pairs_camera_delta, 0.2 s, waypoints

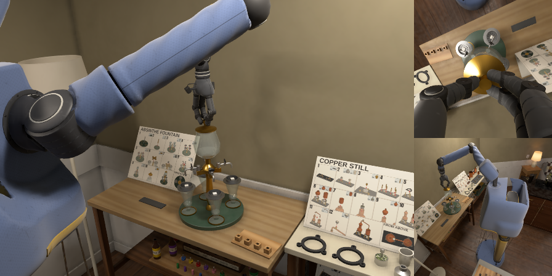R -5 -76 1468, 7 93 35, -51 -27 82, 11, tips 0 -17 176, 15 16 177, -15 17 178. Base. Camera 891, -6 -93 -35

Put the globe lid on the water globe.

position x=+0 y=+0 z=+0 grip=+6 thumb thumb_x=+0 thumb_y=-4 thumb_z=+0 index index_x=+0 index_y=+4 index_z=+0 middle middle_x=+0 middle_y=+4 middle_z=+0 | base forward=+0 left=+0 turn_left=+0.0
